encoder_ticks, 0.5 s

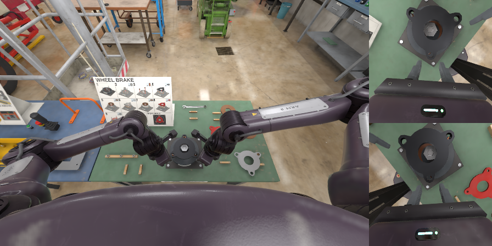R joints 89 41 -118 130 -54 -24 -69, 321 -80 118, 12 21 -97, 86 -50 0, 46. L joints 43 44 -68 127 -84 -37 -80, 320 81 119, 12 -21 -97, -87 -50 0, 46. Torso joints 890. Base. Head 0 57. Camera 125 0 708, 54 0 -84, 0 -100 0
3062,2510,709,3526,1429,1775,1265,46,2542,2549,1276,3498,1093,1628,1141,46,890,0,0,2048,2047,2699

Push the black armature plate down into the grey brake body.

3028,2454,708,3467,1451,1764,1260,46,2585,2522,1195,3441,1165,1622,1108,46,891,0,0,2048,2047,2699
